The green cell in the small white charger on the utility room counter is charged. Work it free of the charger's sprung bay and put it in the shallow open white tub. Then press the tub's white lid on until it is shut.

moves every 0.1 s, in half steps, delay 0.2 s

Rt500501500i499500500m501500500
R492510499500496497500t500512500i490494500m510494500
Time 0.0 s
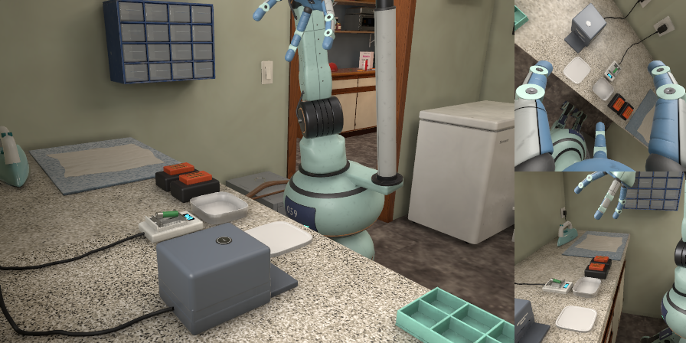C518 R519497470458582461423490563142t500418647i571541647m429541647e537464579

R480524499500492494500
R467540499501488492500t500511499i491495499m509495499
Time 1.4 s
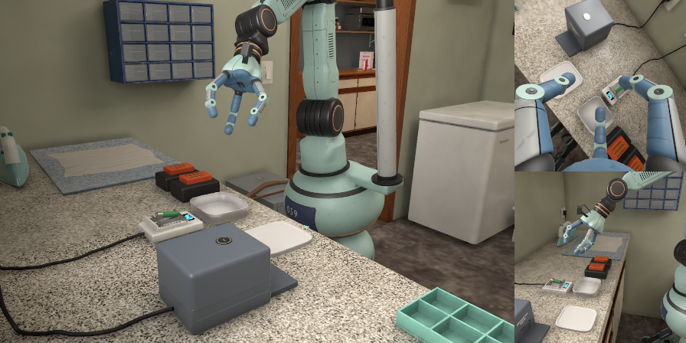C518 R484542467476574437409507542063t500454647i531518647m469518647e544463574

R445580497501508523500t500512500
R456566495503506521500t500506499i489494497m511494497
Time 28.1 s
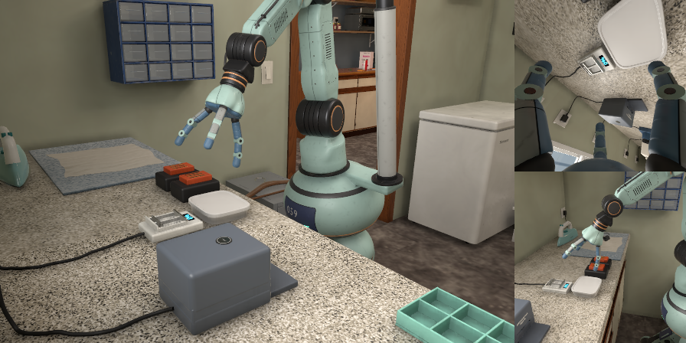C518 R474555481463582456587514452142t500418646i571541647m429541646e542463570

R497486497491500508500
hold
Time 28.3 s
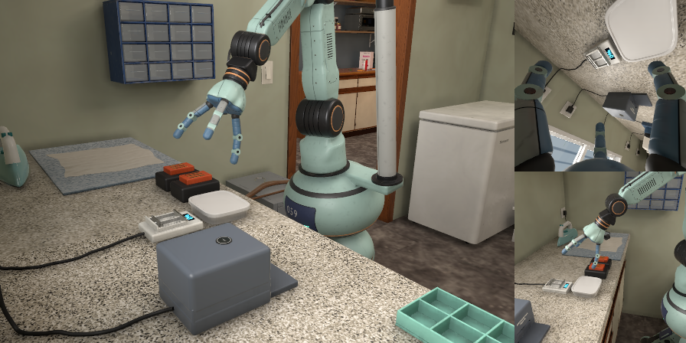C518 R473552480459578452586515452142t500418646i571541647m429541646e543463573

hold
hold
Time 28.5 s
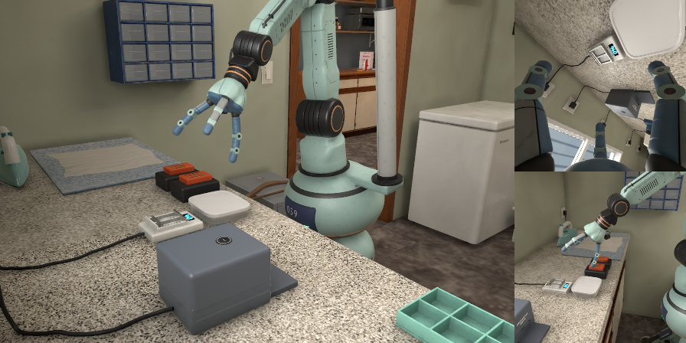C518 R473551480458577451586516451142t500418646i571541647m429541646e544463573

hold
hold
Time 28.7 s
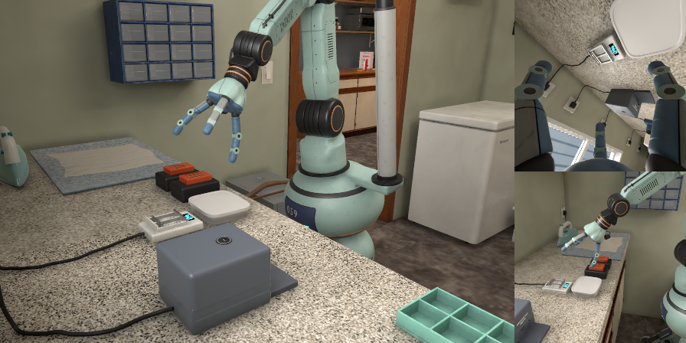C518 R473551480458577451586516451142t500418646i571541647m429541646e544463573

hold
hold
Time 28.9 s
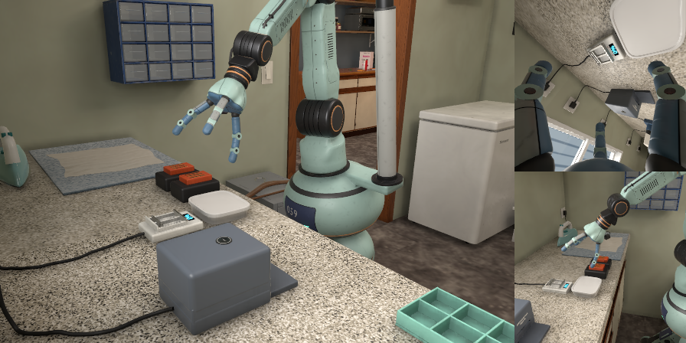C518 R473551480458577451586516451142t500418646i571541647m429541646e544463573

hold
hold
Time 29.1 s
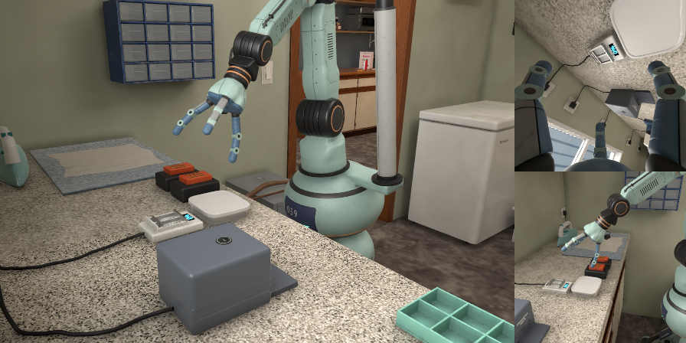C518 R473551480458577451586516451142t500418646i571541647m429541646e544463573

hold
hold
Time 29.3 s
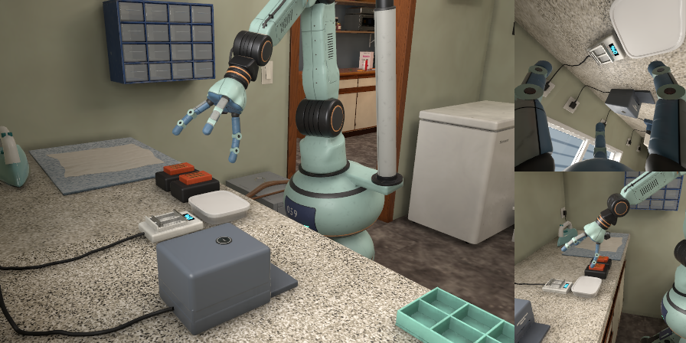C518 R473551480458577451586516451142t500418646i571541647m429541646e544463573

done
